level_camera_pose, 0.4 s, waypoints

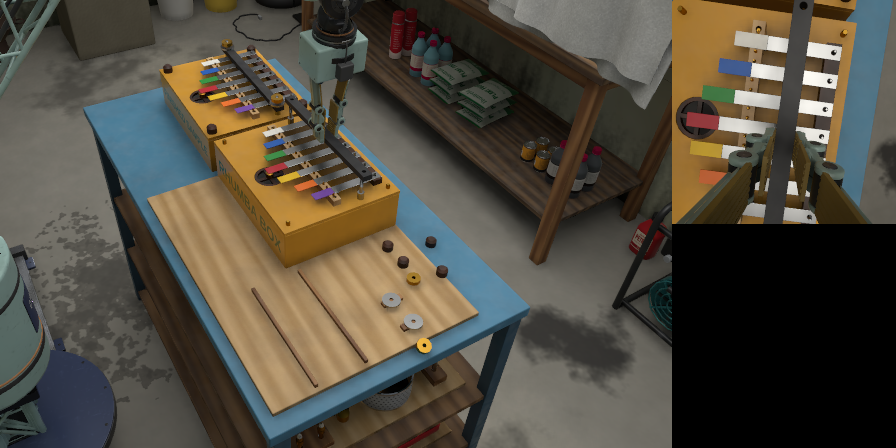R 5 865 1249, -5 100 7, 86 0 51, 22. Base. Camera 1072, 2 68 73, 100 -3 0
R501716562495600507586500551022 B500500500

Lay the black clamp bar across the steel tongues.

R501717563495600507586500551017
